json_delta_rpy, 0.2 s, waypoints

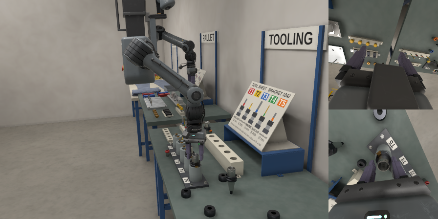R 192 -605 945, 0 0 -100, -88 48 0, 46. L 429 345 1125, 0 0 -100, 0 -100 0, 94. Base. Camera -89 -1663 1446, 14 96 -25, 99 -16 -5

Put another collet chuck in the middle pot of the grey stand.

{"right": {"position": {"x": 0.0, "y": -1.4, "z": 23.0}, "rotation": {"roll": 0.0, "pitch": 0.0, "yaw": 7.0}}, "left": {"position": {"x": 0.0, "y": -0.3, "z": -0.1}}}
